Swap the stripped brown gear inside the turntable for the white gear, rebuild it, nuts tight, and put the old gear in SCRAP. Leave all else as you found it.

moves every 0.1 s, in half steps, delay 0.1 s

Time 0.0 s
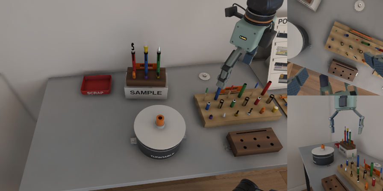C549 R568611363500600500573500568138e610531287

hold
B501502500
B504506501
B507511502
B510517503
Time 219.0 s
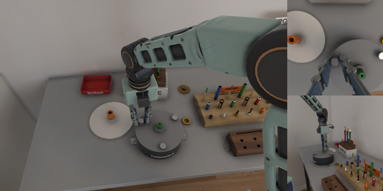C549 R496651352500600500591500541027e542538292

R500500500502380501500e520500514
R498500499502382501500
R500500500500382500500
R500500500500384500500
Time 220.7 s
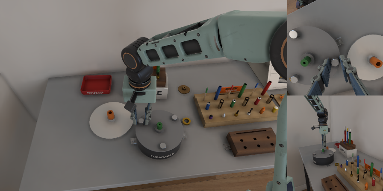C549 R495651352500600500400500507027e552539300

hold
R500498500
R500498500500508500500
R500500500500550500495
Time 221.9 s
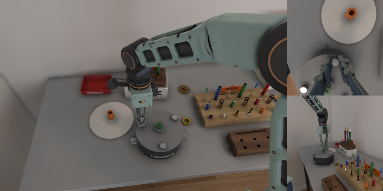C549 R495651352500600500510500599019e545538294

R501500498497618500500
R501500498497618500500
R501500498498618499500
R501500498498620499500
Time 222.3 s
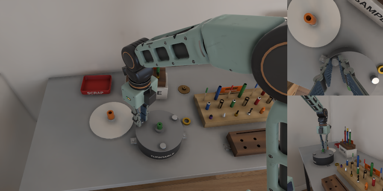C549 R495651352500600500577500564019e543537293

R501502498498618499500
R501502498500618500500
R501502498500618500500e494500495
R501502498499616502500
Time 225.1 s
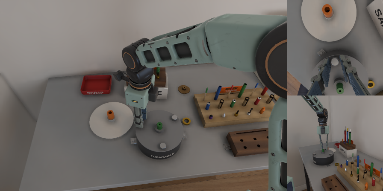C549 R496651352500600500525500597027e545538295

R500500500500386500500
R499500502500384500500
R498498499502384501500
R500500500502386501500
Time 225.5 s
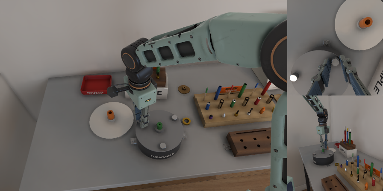C549 R495651352500600500434500575027e549538298

R500500500500388500500
R500500500500388500500e520506519
R500500500502396501473
R500500500502436501500
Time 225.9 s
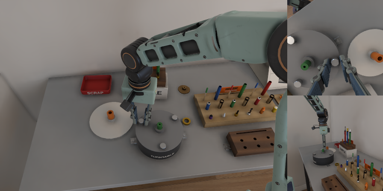C549 R495651352500600500400500500027e553539301

R498500499500478500500
hold
hold
hold
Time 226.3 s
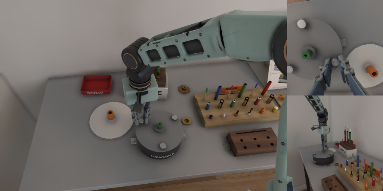C549 R496651352500600500402500481019e553539301

R500500500500508500500
R500500500500548500500
R500500500498592499500
R500500500498612499500
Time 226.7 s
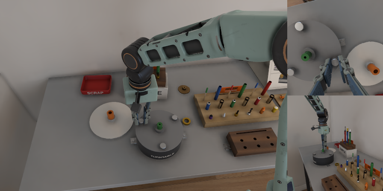C549 R496651352500600500400500496019e552539301

R500500500500612500500
R500500500498614499500
R500500500498614499500
R500500500498616499500
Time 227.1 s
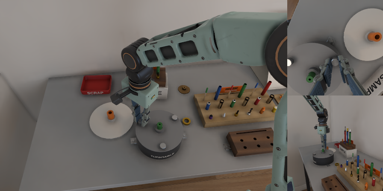C549 R495651352500600500439500579019e548538297

R501500498498616499500
R501500498498614499500
R501500498497614500500
R503500500497614500500
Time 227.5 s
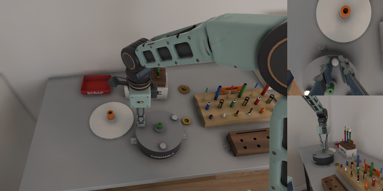C549 R495651352500600501511499599019e545538295

R501500498497614500500
R501500498497612500500
R501500498497616500500
R501500498497616500500
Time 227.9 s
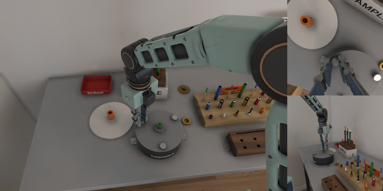C549 R495651352500600501582500557019e543538293

R501500498499614502500
R501500498500614500500
R501500498500612500500
R501500498499616502500
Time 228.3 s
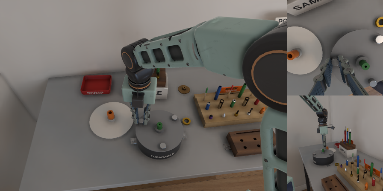C549 R495651352500600500597500474019e540538290

R501500498499606502500e495502496
R501500498500566500500
R501500498500524500500
hold
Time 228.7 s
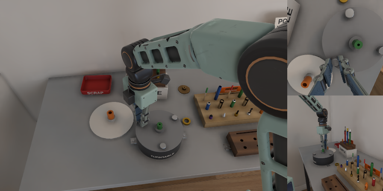C549 R495651352500600500556500417019e538538289

hold
R501500498500546500500
R501500498500594500500
R501500498500612500500
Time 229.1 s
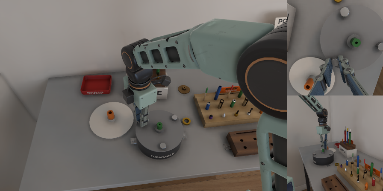C549 R495651352500600500542500409019e538538289

R500500500499610502500
R500500500499586502500
R502500501500560500500
R502500501500538500500
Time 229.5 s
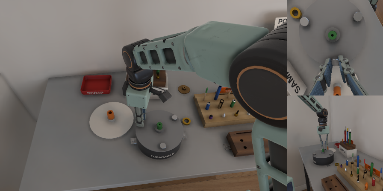C549 R495651352500600500464500407019e535538287

R500500500500524500500
R499500502500514500500
R499500502
hold
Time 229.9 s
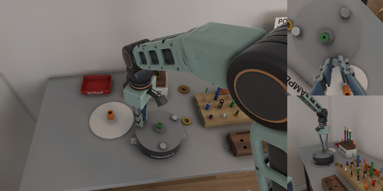C549 R496651352500600500450500413019e534538286

hold
R499500502500502500517
hold
hold
hold
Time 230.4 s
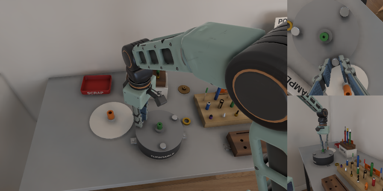C549 R495651352500600500449500414028e534538287

hold
hold
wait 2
R500476500500474500500
R503452500500448500503
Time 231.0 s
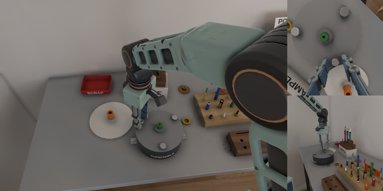C549 R495651352500600500449500414036e534538287

R516442503501426498500
R529448509501408498500
R545466512500400500500
R559488513500400500503
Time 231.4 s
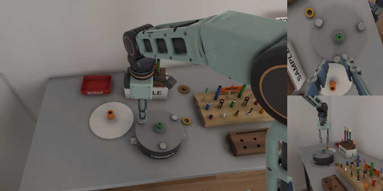C549 R499640353500600501501501400039e541536284

R567500514498400499500
R568500515498398499500
R568502515500398500500
R564504514501400498504
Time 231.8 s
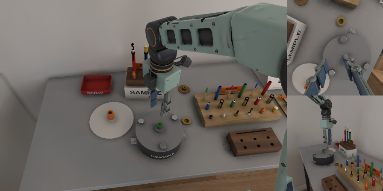C549 R513639356500600500570500428042e547534284

R565508515501398498500
R564510517500400500500
R567514514500400500500
R562520513501398498500
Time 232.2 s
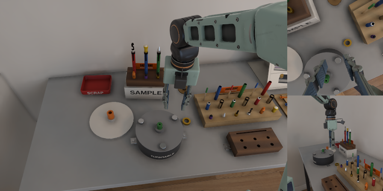C549 R527640359499600500600501495046e552533284

R551528511501400498500
R539540509501400498503
R523554506501398498500
R512562502501402498500
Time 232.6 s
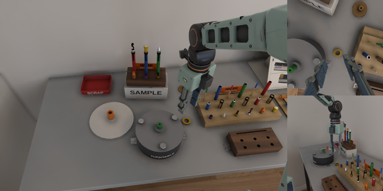C549 R538647362499600500575501566047e555534287

R503558500501414498500
R501546498501428498500
R500524500500460500500
R500508500500486500500
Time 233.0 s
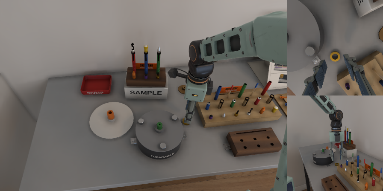C549 R540660362500600500516500599049e554536294

hold
hold
R500516500
R500534500
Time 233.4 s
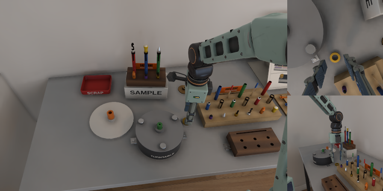C549 R540660362500600500514500599049e554536294

R500538500
R498532499
R498518499
R500506500
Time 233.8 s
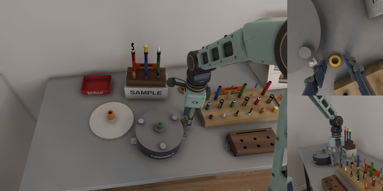C549 R540667362500600500514500599049e553538299

hold
R500500500500500500474
hold
hold
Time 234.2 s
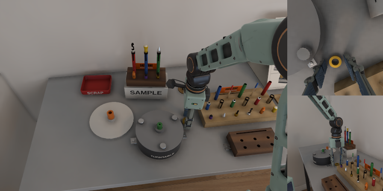C549 R540668362500600500514500599042e553538299

hold
hold
hold
hold
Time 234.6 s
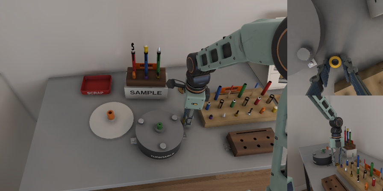C549 R540668362500600500514500599031e553538299

R500500500500500500490
hold
hold
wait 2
R500478500
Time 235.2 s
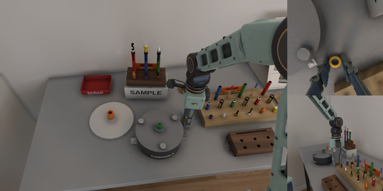C549 R540668362500600500514500599030e553538299

R500454500
R497430497
R493418496
R485416493
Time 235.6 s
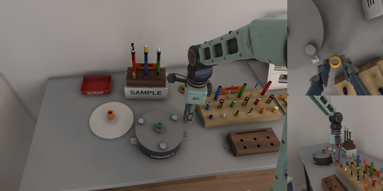C549 R539659361500600500514500599030e554536293

R476422488
R458442475
R438462462
R426478454
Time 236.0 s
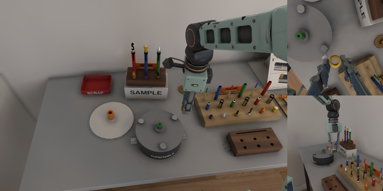C549 R534642358500600500514500599030e556533283

R422484453
R425492456
R437500463
R459514474
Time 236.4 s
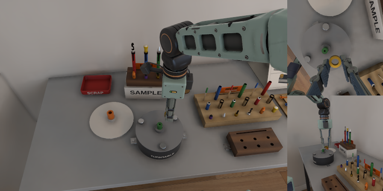C549 R517639348501600500514500599030e555532278

R477524486
R491518495
hold
hold
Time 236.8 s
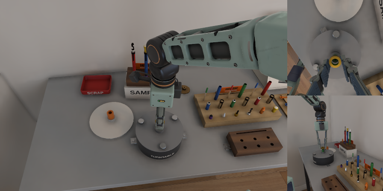C549 R511642345500600500514500599030e553532279

R500500500
hold
R500502500
hold
R502506501
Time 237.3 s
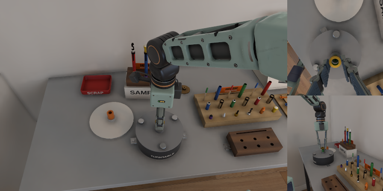C549 R511642345500600500514500599030e553532279

R502508501
R500508500
R500506500
R500504500
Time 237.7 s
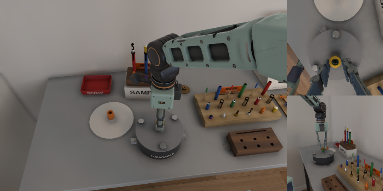C549 R511644345500600500514500599030e553532280

R500504500
R500506500
R500508500
R500510500
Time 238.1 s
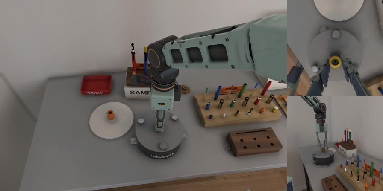C549 R511645345500600500514500599030e553532280

R500510500
R500510500
R501508498
R501508498
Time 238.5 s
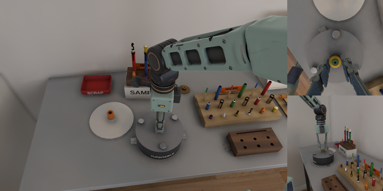C549 R511648345500600500514500599030e552533282

R500508500
R500506500
hold
hold
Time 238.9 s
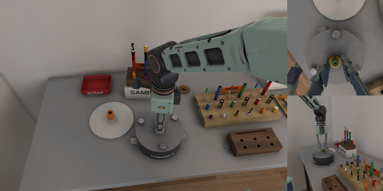C549 R511649345500600500514500599030e552533282

R500502500500500500517
hold
hold
hold
